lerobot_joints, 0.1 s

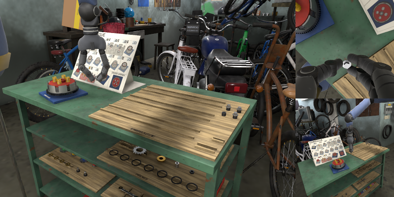R joints 98 22 -119 105 -64 0 -127, 704 -48 120, 1 -1 -100, 49 -87 1, 9, tips 0 -15 176, 15 15 178, -15 16 178. Torso joints 791. Base. Camera -170 -511 403, 90 24 -37, 25 -97 0
{"j1.pos": 98.2, "j2.pos": 21.6, "j3.pos": -119.0, "j4.pos": 105.4, "j5.pos": -63.6, "j6.pos": -0.3, "j7.pos": -127.1, "grip.pos": 6, "thumb_x.pos": 0.0, "thumb_y.pos": -15.4, "thumb_z.pos": 176.5, "index_x.pos": 15.2, "index_y.pos": 14.9, "index_z.pos": 178.1, "middle_x.pos": -15.2, "middle_y.pos": 16.2, "middle_z.pos": 178.1, "t1.pos": 791.1, "forward.pos": 0.0, "left.pos": 0.0, "turn_left.pos": 0.0}

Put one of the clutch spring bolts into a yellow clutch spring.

{"j1.pos": 98.4, "j2.pos": 15.3, "j3.pos": -118.8, "j4.pos": 102.4, "j5.pos": -62.8, "j6.pos": 1.5, "j7.pos": -138.0, "grip.pos": 0, "thumb_x.pos": 0.0, "thumb_y.pos": -8.7, "thumb_z.pos": 174.2, "index_x.pos": 15.2, "index_y.pos": 9.5, "index_z.pos": 176.3, "middle_x.pos": -15.2, "middle_y.pos": 10.2, "middle_z.pos": 176.2, "t1.pos": 789.7, "forward.pos": 0.0, "left.pos": 0.0, "turn_left.pos": 0.0}
